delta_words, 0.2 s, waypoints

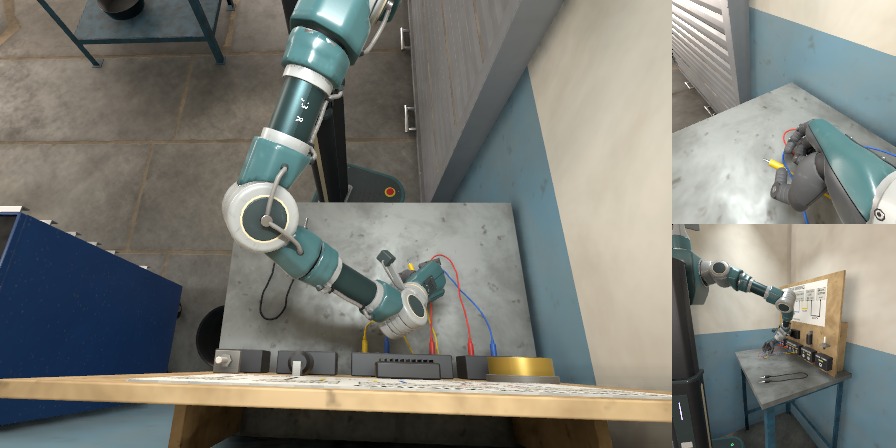R 138 844 214, -18 91 37, 92 1 40, 12, tips 17 28 106, 17 66 108, 6 43 74, -10 40 66, -21 39 60. Base. Camera 1705, -5 93 37, 100 5 0

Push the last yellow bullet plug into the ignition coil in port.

R right 2 down 9 near 3 tipaway 1 cw 4 close 1t500499500i500500500m500500500r500500500l500500500 B500500500
